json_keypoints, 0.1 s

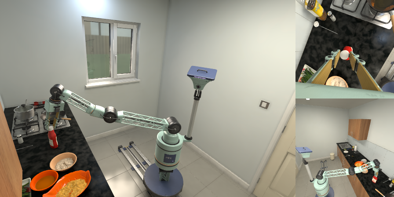R 264 -1107 215, 8 -26 -96, -77 60 -22, 42. Base. Camera 1418 -346 1023, -92 4 -39, 1 100 8
{"arm": {"points": [254.6, -1076.0, 330.8, 287.9, -1125.9, 222.3, 239.7, -1088.6, 208.3]}, "base": [0.0, 0.0, 0.000]}

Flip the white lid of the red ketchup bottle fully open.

{"arm": {"points": [269.3, -1074.3, 328.8, 285.0, -1121.8, 216.9, 246.4, -1091.7, 209.7]}}
